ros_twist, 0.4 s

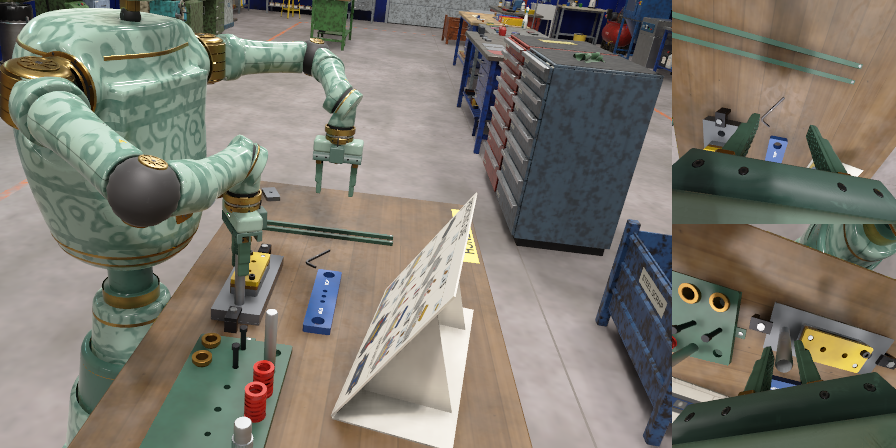R 320 -76 111, 0 -1 -100, -70 72 -1, 29. L 382 269 164, 1 -1 -100, 97 25 0, 66. Base. Camera 786 -957 663, -28 87 -42, 94 34 9

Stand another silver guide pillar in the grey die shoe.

right_twist: {linear: {x: 0.010, y: -0.010, z: 0.117}, angular: {x: 0.00, y: 0.00, z: 0.00}}
right_gripper: {position: 0.029}
left_twist: {linear: {x: 0.000, y: 0.000, z: 0.000}, angular: {x: 0.00, y: 0.00, z: 0.00}}
left_gripper: {position: 0.066}
cmd_vel: {linear: {x: 0.000, y: 0.000}, angular: {z: 0.000}}
